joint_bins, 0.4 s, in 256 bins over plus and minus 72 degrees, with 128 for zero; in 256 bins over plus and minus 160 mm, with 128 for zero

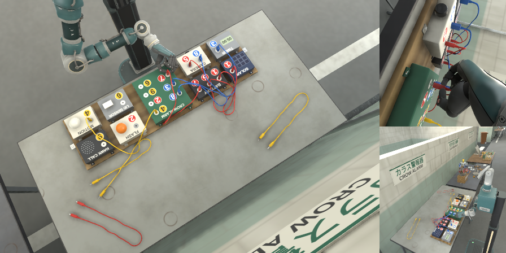R joints 17 30 -85 122 -49 -78 10, 369 9 64, 77 -44 -46, 50 86 2, 0, tips 16 35 106, 19 55 108, 7 45 63, -10 43 56, -22 42 51. Torso joints 791. Base. Camera 873 -179 1187, -20 12 -97, 52 86 0

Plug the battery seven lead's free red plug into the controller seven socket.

129 128 126 127 124 128 131 0 129 134 123 130 123 122 128 128 128 128 128 128 128 128 128 128 128 128 128
